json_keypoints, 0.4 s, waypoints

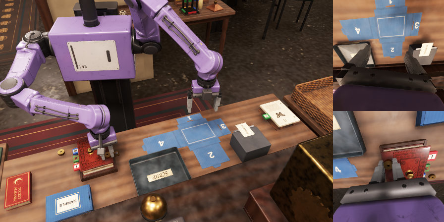R 496 54 78, 0 1 -100, 31 -95 -1, 24. L 392 437 202, 0 0 -100, 0 100 0, 94. Base. Camera 1093 243 869, -72 5 -69, 7 100 0
{"right": {"points": [496.2, 53.7, 198.1, 489.3, 75.3, 78.2, 502.9, 33.5, 78.0]}, "left": {"points": [391.6, 436.8, 322.2, 391.9, 493.9, 202.3, 391.7, 379.9, 202.2]}, "base": [0.0, 0.0, 0.000]}

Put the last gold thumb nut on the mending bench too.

{"right": {"points": [496.8, 54.2, 199.1, 486.6, 57.0, 79.2, 506.0, 52.0, 79.1]}, "left": {"points": [391.8, 437.1, 321.8, 392.0, 494.2, 201.9, 391.9, 380.2, 201.8]}, "base": [-0.1, 0.0, 0.000]}
